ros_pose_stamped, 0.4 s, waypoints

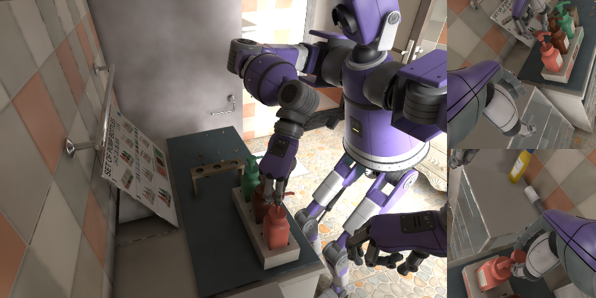R 466 177 1045, 0 -1 -100, 84 54 0, 22, tips 14 27 124, 24 63 126, 6 64 125, -10 43 56. L 413 405 1066, 0 0 -100, -68 74 0, 50, tips 15 -14 124, 23 -79 125, 6 -80 125, -10 -40 66. Base. Camera 744 548 1497, -30 -76 -57, -92 40 -5
right_pose: {position: {x: 0.4659, y: 0.1766, z: 1.0454}, orientation: {x: 0.479, y: 0.878, z: -0.002, w: 0.003}}
right_gripper: {position: 0.0216}
right_thumb: {thumb_x: 0.0144, thumb_y: 0.0273, thumb_z: 0.1244}
right_index: {index_x: 0.0237, index_y: 0.0633, index_z: 0.1258}
right_middle: {middle_x: 0.0056, middle_y: 0.0644, middle_z: 0.1252}
right_ring: {ring_x: -0.0098, ring_y: 0.0427, ring_z: 0.0556}
left_pose: {position: {x: 0.4130, y: 0.4048, z: 1.0665}, orientation: {x: -0.363, y: 0.932, z: -0.001, w: 0.002}}
left_gripper: {position: 0.0503}
left_thumb: {thumb_x: 0.0151, thumb_y: -0.0141, thumb_z: 0.1244}
left_index: {index_x: 0.0233, index_y: -0.0791, index_z: 0.1252}
left_middle: {middle_x: 0.0061, middle_y: -0.0797, middle_z: 0.1255}
left_ring: {ring_x: -0.0098, ring_y: -0.0405, ring_z: 0.0658}
base: {forward: 0.0000, left: 0.0000, turn_left: 0.000}

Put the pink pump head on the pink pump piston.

right_pose: {position: {x: 0.4643, y: 0.1777, z: 1.0391}, orientation: {x: 0.471, y: 0.882, z: 0.007, w: 0.002}}
right_gripper: {position: 0.0065}
right_thumb: {thumb_x: 0.0162, thumb_y: 0.0464, thumb_z: 0.1192}
right_index: {index_x: 0.0219, index_y: 0.0516, index_z: 0.1220}
right_middle: {middle_x: 0.0055, middle_y: 0.0572, middle_z: 0.1223}
right_ring: {ring_x: -0.0098, ring_y: 0.0419, ring_z: 0.0562}
left_pose: {position: {x: 0.4130, y: 0.4047, z: 1.0666}, orientation: {x: -0.363, y: 0.932, z: -0.001, w: 0.002}}
left_gripper: {position: 0.0502}
left_thumb: {thumb_x: 0.0156, thumb_y: -0.0143, thumb_z: 0.1244}
left_index: {index_x: 0.0233, index_y: -0.0790, index_z: 0.1252}
left_middle: {middle_x: 0.0057, middle_y: -0.0799, middle_z: 0.1255}
base: {forward: -0.0001, left: -0.0001, turn_left: 0.000}
